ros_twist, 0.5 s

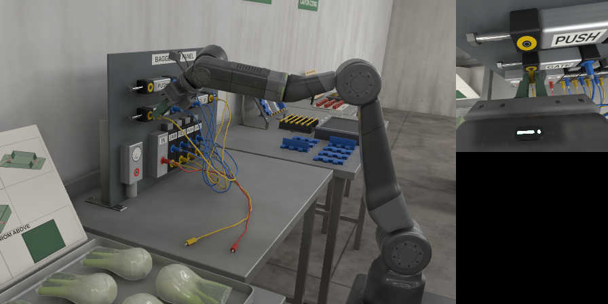R 748 87 267, 71 -1 -70, -1 -100 0, 12. Base. Camera 52 1123 538, 40 -87 -29, -90 -43 6

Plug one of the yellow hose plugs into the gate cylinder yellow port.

twist: {linear: {x: 0.038, y: 0.001, z: -0.001}, angular: {x: 0.00, y: -0.07, z: 0.00}}
gripper: {position: 0.000}
cmd_vel: {linear: {x: -0.002, y: 0.000}, angular: {z: 0.001}}
